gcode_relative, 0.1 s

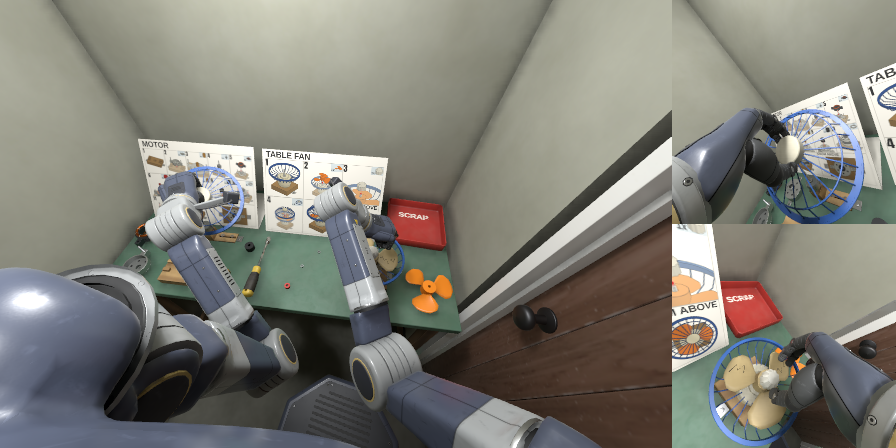R 498 33 184, 0 0 -100, 55 -84 0, 44, tips 15 17 124, 24 76 125, 6 76 125, -10 41 66, -22 39 60. L 436 499 290, 42 34 -84, -57 -62 -54, 37, tips 14 -21 124, 23 -74 125, 5 -72 126, -10 -43 56, -22 -42 51. Base. Camera 106 24 739, 60 18 -78, 29 -96 0

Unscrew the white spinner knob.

T1 G91 G1 X0.1 Y0.7 Z-2.7 A-0.1 B0.1 C-2.0 S43.7
T2 G91 G1 X0.0 Y0.0 Z0.0 A0.0 B0.0 C0.0 S22.3
